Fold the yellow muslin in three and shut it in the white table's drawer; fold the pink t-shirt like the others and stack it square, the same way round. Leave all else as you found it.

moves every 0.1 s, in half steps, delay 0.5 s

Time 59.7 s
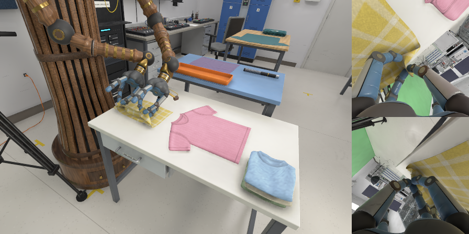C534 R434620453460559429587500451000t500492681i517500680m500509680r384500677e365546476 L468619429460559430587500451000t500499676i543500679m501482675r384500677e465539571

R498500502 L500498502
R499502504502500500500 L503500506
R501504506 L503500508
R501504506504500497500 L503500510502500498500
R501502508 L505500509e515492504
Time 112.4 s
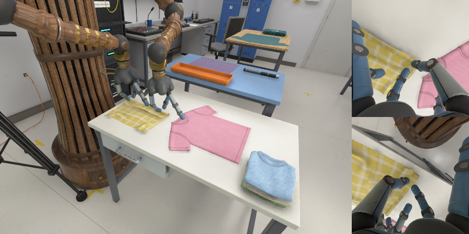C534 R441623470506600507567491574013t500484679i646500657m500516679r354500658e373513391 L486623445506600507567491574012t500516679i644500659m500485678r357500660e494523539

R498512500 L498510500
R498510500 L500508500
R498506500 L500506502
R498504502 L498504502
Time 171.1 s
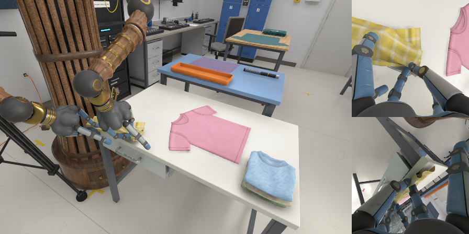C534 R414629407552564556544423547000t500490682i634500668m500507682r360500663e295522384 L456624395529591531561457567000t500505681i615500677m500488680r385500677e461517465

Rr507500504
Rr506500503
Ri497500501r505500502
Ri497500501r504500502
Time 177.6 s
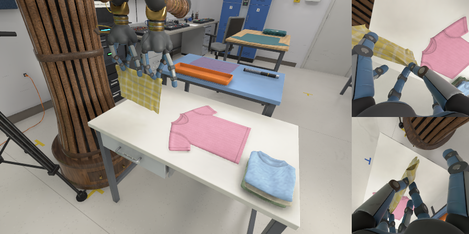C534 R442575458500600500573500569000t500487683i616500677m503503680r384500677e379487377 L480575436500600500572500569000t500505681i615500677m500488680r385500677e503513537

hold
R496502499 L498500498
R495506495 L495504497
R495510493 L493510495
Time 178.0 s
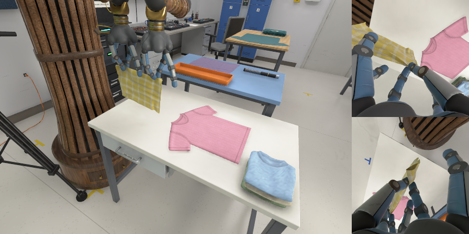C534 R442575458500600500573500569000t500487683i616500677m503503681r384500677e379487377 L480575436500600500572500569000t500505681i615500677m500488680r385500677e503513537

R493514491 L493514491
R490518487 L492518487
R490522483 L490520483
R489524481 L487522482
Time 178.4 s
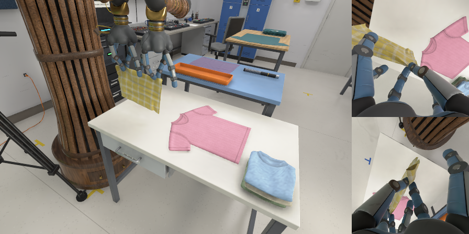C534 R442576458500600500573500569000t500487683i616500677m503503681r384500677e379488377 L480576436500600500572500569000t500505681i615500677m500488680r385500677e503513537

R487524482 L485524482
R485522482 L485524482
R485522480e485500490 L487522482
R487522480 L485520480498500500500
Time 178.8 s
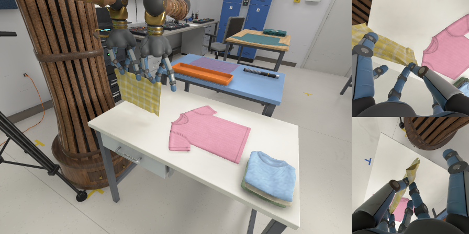C534 R441579455500600500573500569000t500487683i616500677m503503680r384500677e377489376 L479580434500600501573499569000t500505681i615500677m500488680r385500677e502514535

R487520480 L485520480
R485520478 L485520480e495502475
R483520478 L485520478
R483520478 L485520478
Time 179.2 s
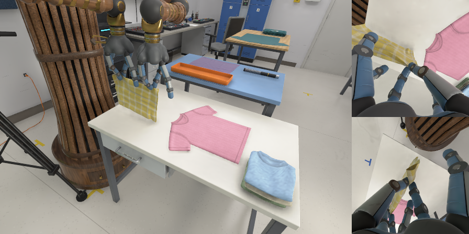C534 R439585451500600500573500569000t500487683i616500677m503503680r384500677e372491375 L477585429500600501572499569000t500505681i615500677m500488680r385500677e501516531

R485520478 L483520478
R485522478 L483520478
R485522478 L485520478
R485520476 L485520478
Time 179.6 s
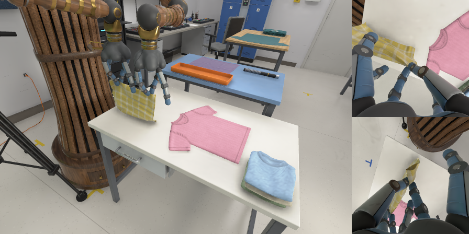C534 R436590446500600500573500569000t500487683i616500677m503503680r384500677e369491372 L474590424500600500573500569000t500505681i615500677m500488680r385500677e499518526

R483520478 L483518476
R483520478 L485520476
R485520478 L485520476
R485520478 L485518478
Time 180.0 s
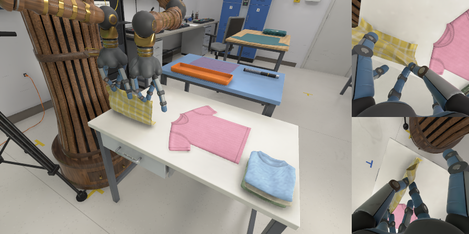C534 R433595441500600500573500569000t500487683i616500677m503503680r384500677e364493371 L471595419500600500573500569000t500505681i615500677m500488680r385500677e497519521

R485518478 L485516480
R487514482 L486514484
R488512485e491496495 L490512485
R490510489 L492508489
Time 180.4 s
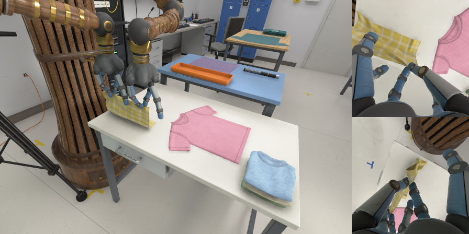C534 R430600435500600500573500569000t500487683i616500677m503503680r384500677e359494369 L468600414500600500572500569000t500505681i615500677m500488680r385500677e494521515

R495504493 L495504495
R498500498
hold
hold
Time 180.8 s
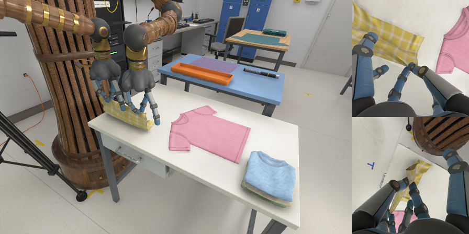C534 R427604431500600500573500569000t500487683i616500677m503503680r384500677e355495368 L465604409500600501572500569000t500505681i615500677m500488680r385500677e491522510

hold
L498500500
L498500502
R500500502
hold
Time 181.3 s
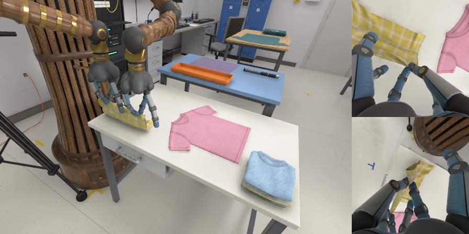C534 R427605429500600500573500569000t500487683i616500677m503503680r384500677e353494367 L465605408500600500572500569000t500505681i615500677m500488680r385500677e491522508

R498498502
hold
hold
hold
R498500498 L498500500
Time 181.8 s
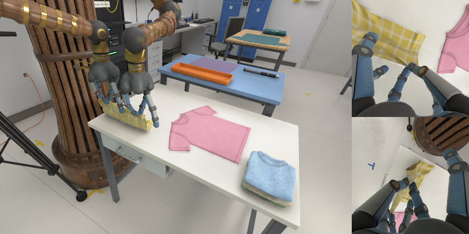C534 R427605429500600500573500569000t500487683i616500677m503503680r384500677e354494367 L465605408500600500572500569000t500505681i615500677m500488680r385500677e490522508

R495504495 L498502498
R493506491498500502500 L495506495498500502500
R490508489 L495510493496500503500
R490512487496500503500 L495512495496500503500
R490514489495500505500 L496512499496500503500
R495512495495500505500 L498510500495500505500
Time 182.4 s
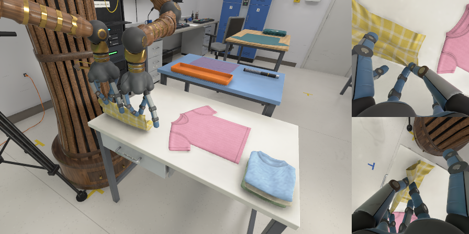C534 R427606429500600500573500569000t500487683i616500677m503503680r384500677e354494367 L465606408500600500572500569000t500505681i615500677m500488680r385500677e490522508

R498508500495500505500 L500510502495500505500
R501506506495500507500 L505508509495500507500
R503506510493500507500 L506506515493500507500
R506506513493500507500 L509506519493500507500
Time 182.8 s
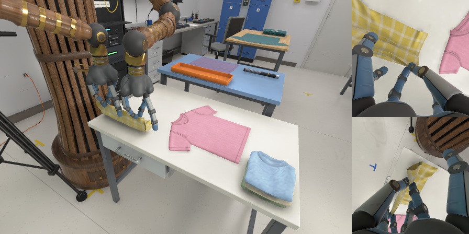C534 R425608426498600498573503569000t500487683i616500677m503503680r384500677e353494367 L464608406498600498572503569000t500505681i615500677m500488680r385500677e489523508

R506506515493500507500 L509506519493500507500
R508506515493500507500 L508506517493500507500e504504530
R508506515493500507500 L506506517493500507500
R508508515493500507500 L508506517493500507500
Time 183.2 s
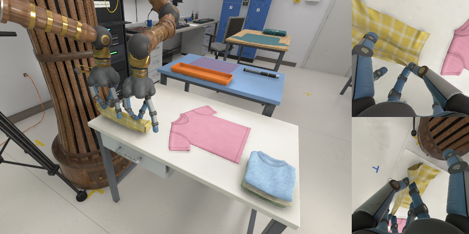C534 R425610426494600494572509569000t500487683i616500677m503503680r384500677e357495369 L465611407493600494572509569000t500505681i615500677m500488680r385500677e489525512

R506508515491500507500 L506508517493500509500
R506508517491500507500 L507508519493500509500
R508508517493500507500 L508508517493500507500
R508508515493500507500e540502529 L508508517493500507500
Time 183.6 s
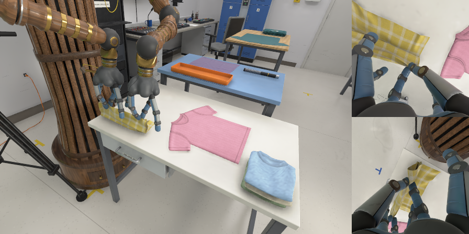C534 R427612429488599489572516568000t500487683i616500677m503503680r384500677e364497373 L467612411488599488572517568000t500505681i615500677m500488680r385500677e489527520

R508508517493500507500 L506508517493500507500
R508508517493500507500 L506508517493500507500
R506510515493500507500 L508508517493500507500
R506512515493500507500 L506510517495500507500
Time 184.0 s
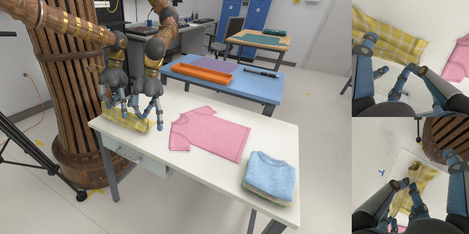C534 R428614432482597483570524567000t500487683i616500677m503503680r384500677e372499379 L468614414482597483570525567000t500505681i615500677m500488680r385500677e488529528

R506512515493500507500 L506512515495500507500
R506512515493500507500 L506514515493500507500
R506512515493498507500 L506514515493500507500
R506514515493498505500 L506514515493500507500
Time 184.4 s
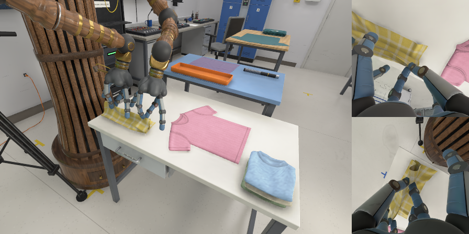C534 R431616436477595478569532565000t500487683i616500677m503503680r384500677e381500386 L470616418477595478569532565000t500505681i615500677m500488680r385500677e486531536

R506516515493500505500 L506514515493498507500
R506516513495500507500 L504514514495498507500
R506514511495500505500 L506514511495500507500
R503514510495500505500 L506514511495500505500
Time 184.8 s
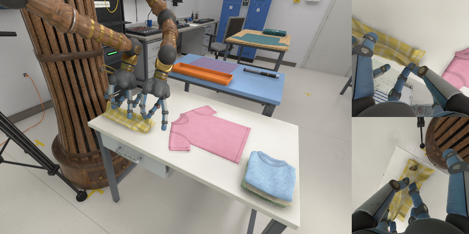C534 R432619439471592473567540563000t500487683i616500677m503503680r384500677e387503393 L472619421472592473567539563000t500505681i615500677m500488680r385500677e484532541

R501512510495500505500 L503512510497500505500
R501506508 L499506506496500503500
R501502504498500500500 L501504504
hold
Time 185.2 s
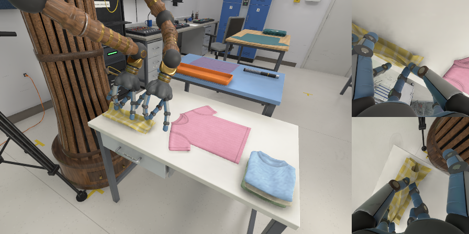C534 R434623442466589469564546561000t500487683i616500677m503503680r384500677e392505402 L473623424467589468564546561000t500505681i615500677m500488680r385500677e482534546

R498500500
hold
hold
hold
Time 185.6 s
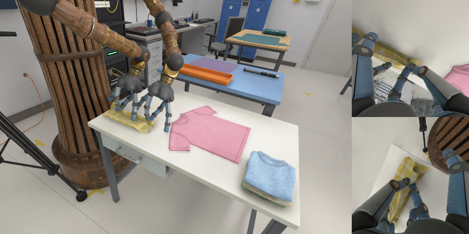C534 R435625443464587466563550560000t500487683i616500677m503503680r384500677e395507408 L474625426464587465563550560000t500505681i615500677m500488680r385500677e480535548

L496498503
hold
L498498500
hold
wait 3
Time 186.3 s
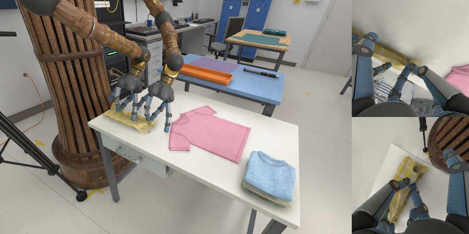C534 R435625443464587466563550560000t500487683i616500677m503503680r384500677e395508408 L474626426464587465563550560000t500505681i615500677m500488680r385500677e480535548

R498498502496498503500 L498498502497500505500
R501498504493498505500 L498496502495500507500
R501498506491498509500 L501496504491500509500
R501498506489496512500 L501496504487498512500
R501498508487494512500 L503496506487498512500
R501496508485494512500 L501496504487498512500
R499496508485496512500 L499496504488498514500
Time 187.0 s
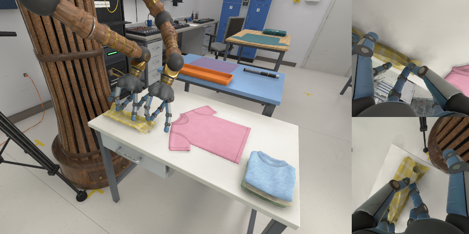C534 R435625443463586465562551560000t500487683i616500677m503503680r384500677e396508409 L474626426463586465562551560000t500505681i615500677m500488680r385500677e479535549

R499498506487496512500e526502559 L499498504488498514500
R501498506487496512500 L501498504487498512500
R503496506487496512500 L501498504487498512500
R501496506489496510500 L501496504489498512500
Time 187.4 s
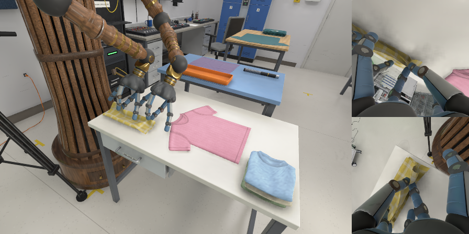C534 R435625445458580457556560557000t500487683i616500677m503503680r384500677e401509418 L475625426457580458557560556000t500505681i615500677m500488680r385500677e476537552

R499498504491496507500 L498496502493500507500
R498498502 L498498500496500503500
hold
hold
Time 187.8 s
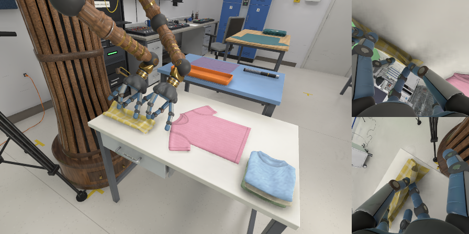C534 R436624446452571448548571552000t500487683i616500677m503503680r384500677e406509431 L475624427450571450550571550000t500505681i615500677m500487680r385500677e472540553

hold
hold
Rm497459469 L498496502t500471480
R498498502t500528481i507500497m497469479r493500496 L499496504t500479485i507500497m500532477r493500497
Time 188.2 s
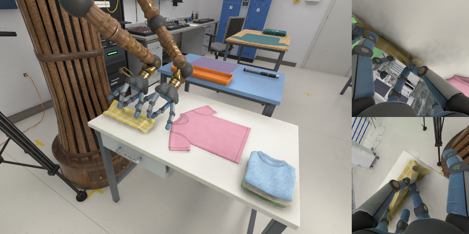C534 R436624446449564443542577548000t500487683i616500677m503503680r384500677e407511440 L475624427446564445545577546000t500504681i615500677m500487680r385500677e470541553

Rt500509492i517500491m497492492r483500491 Lt500498495i519500490m500513490r483500491
R498498502t500497496i522500487m497510499r472500482 L500498502t500507496i522500487m500498497r478500487
R499498504t500496496m497518500r478500484 L500498502t500513499i516500489m500494499
Rt500495498i515500489m496519499r489500491 L499498504t500513500i511500491m500492501r486500489
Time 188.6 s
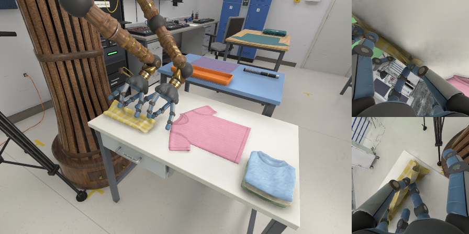C534 R436624446449564443543577548000t500487683i616500677m503503680r384500677e407511440 L475624427446564445545577546000t500504681i615500677m500487680r385500677e469541553

R498498502m499510500r495500496 L499498504t500508502i509500492m500495502r490500492
R498498502t500499500m500502499r497500497 Lt500501501i507500494
R498498502t500500501m500498500
Rm500498500r495500496 L498498500
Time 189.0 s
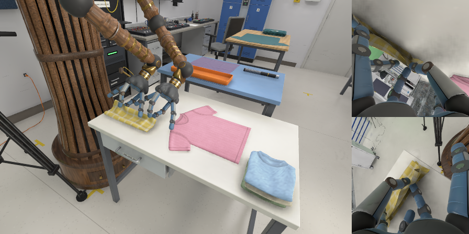C534 R437623447449564443543577548001t500486679i634500667m502507679r362500664e407511440 L476624428446564445545576546001t500509677i635500667m500488677r366500667e469541553

Rr495500496
hold
Rm500499500r497500497
hold
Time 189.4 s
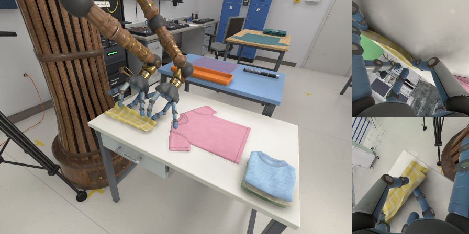C534 R437623447449564443542577548019t500482678i645500658m500520679r359500662e408511441 L476624428446564445545577546018t500519679i645500658m500482679r354500657e469541554

hold
R496498499
hold
hold
